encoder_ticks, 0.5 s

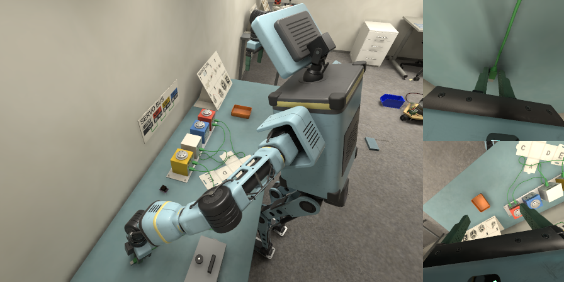R joints 127 33 -69 103 -67 115 -103, 406 -150 438, 0 0 -100, 0 100 0, 110. L joints 66 88 -82 67 88 -50 60, 314 776 20, 6 25 -97, -97 24 0, 22. Torso joints 464. Base. Camera -89 833 914, 45 -57 -69, -79 -62 0
3494,2426,1261,3214,1289,3359,881,110,2801,3049,1119,2806,3052,1484,2730,22,464,0,0,2048

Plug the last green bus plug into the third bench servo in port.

3494,2426,1261,3215,1289,3359,881,110,2807,3061,1128,2820,3047,1470,2732,0,464,0,0,2048
